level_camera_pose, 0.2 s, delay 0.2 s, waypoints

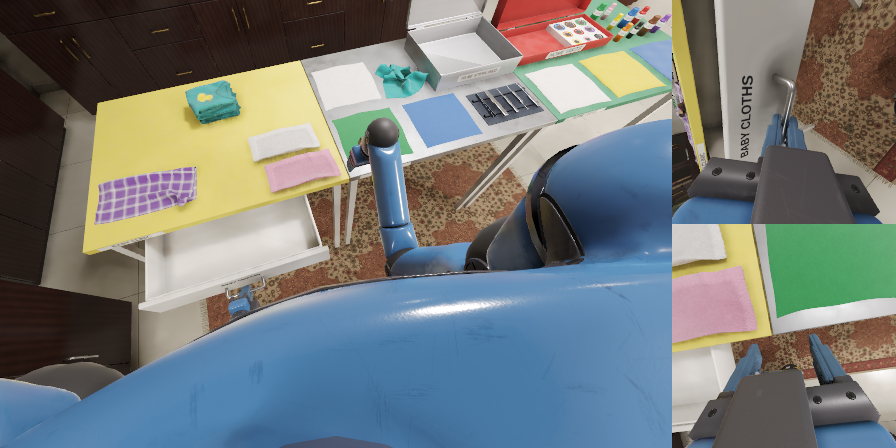R 78 649 509, -12 93 35, 95 0 31, 69. L -296 829 136, -23 66 71, 21 75 -63, 10. Base. Camera 1560, -1 91 41, 100 1 0
R519662377488593535595500531069 L426707284477566571521575437010 B500500500

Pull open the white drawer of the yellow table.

L426707282477567570521574436000
